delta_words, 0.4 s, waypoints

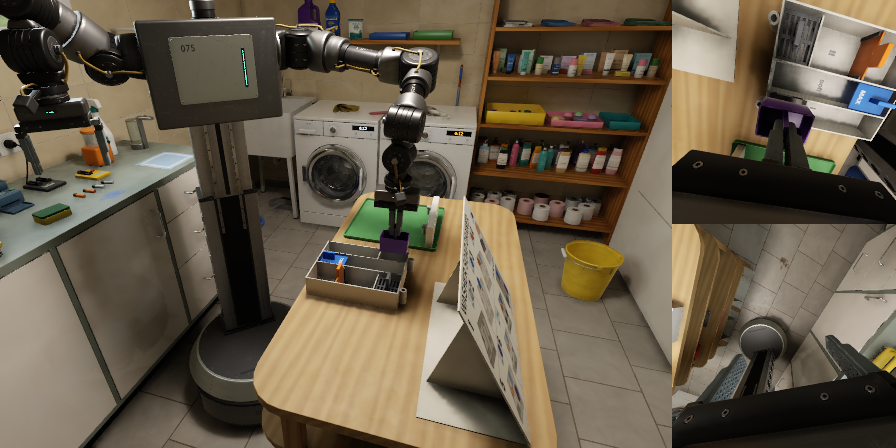R -534 261 747, 0 100 0, -92 0 -40, 110. L 150 521 909, 0 100 0, -96 0 30, 5. Base. Camera 1488, -1 48 88, 100 2 0

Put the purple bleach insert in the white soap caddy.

R right 0 L left 3 down 23 away 1 tipaway 0 close 5 B500500500
